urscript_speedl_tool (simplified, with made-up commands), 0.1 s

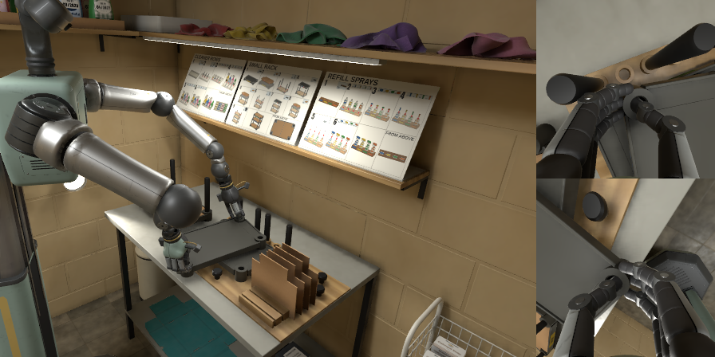R -249 770 1058, 16 95 26, -24 29 -93, 6, tips 0 -12 144, 23 1 144, 0 12 147, -23 3 145. L -87 742 1405, 34 94 6, 33 -6 -94, 6, tips 0 14 144, 23 1 143, 0 -9 146, -23 -7 146. Base. Camera 1619, 2 37 93, 100 -6 0

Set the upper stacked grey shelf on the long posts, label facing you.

right: speedl(in_tool([0.002, -0.036, -0.092, 0.00, 0.00, 0.00]), a=5)
right: rq_move(255)
right: set_thumb([0.000, 0.000, 0.000])
right: set_index([0.000, 0.014, 0.010])
right: set_middle([0.000, -0.010, -0.011])
right: set_ring([0.000, 0.000, 0.000])
left: speedl(in_tool([0.031, 0.016, -0.081, 0.00, 0.00, 0.00]), a=5)
left: rq_move(254)
left: set_thumb([0.000, 0.000, 0.000])
left: set_index([0.000, 0.000, 0.000])
left: set_middle([0.000, 0.000, 0.000])
left: set_ring([0.000, 0.000, 0.000])
set_base([0.000, 0.000, 0.00])
